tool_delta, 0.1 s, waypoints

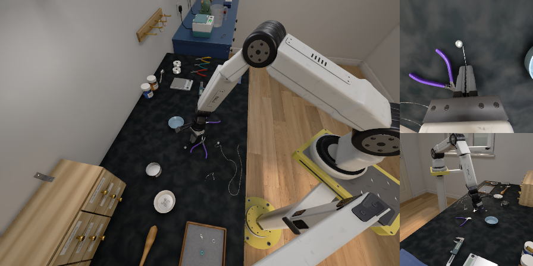R -36 659 405, -26 95 -19, -60 0 80, 1. Camera 1435, 0 83 56, 100 0 0

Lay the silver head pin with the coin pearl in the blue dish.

R499496500497500508499
